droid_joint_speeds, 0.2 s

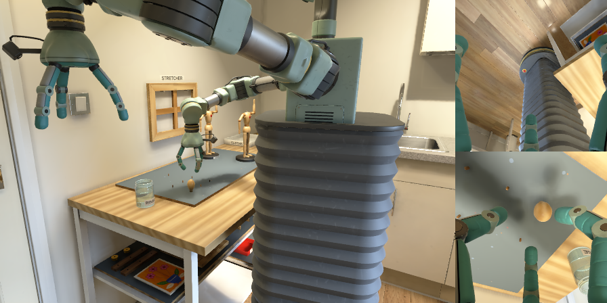R joints 81 32 -101 94 -126 90 142, 508 -157 116, -1 0 -100, 26 97 -1, 61, tips 0 -39 147, 33 19 146, -33 19 147. L joints 121 67 -104 88 -127 132 -52, 455 474 405, 0 0 -100, 91 -42 -1, 142, tips 0 82 147, 71 -41 147, -71 -41 147. Torso joints 485. Base. Camera 15 916 475, 30 -92 -24, -95 -31 0

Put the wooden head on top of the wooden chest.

[-0.16, -0.09, -0.01, -0.14, -0.09, -0.12, 0.01, 0.57, 0.000, 0.000, 0.000, 0.000, 0.000, 0.000, 0.000, 0.000, 0.000, 0.01, 0.00, 0.00, 0.02, 0.00, 0.01, 0.01, 0.00, 0.000, 0.000, 0.000, 0.000, 0.000, 0.000, 0.000, 0.000, 0.000, 0.000, 0.000, 0.000, 0.00]
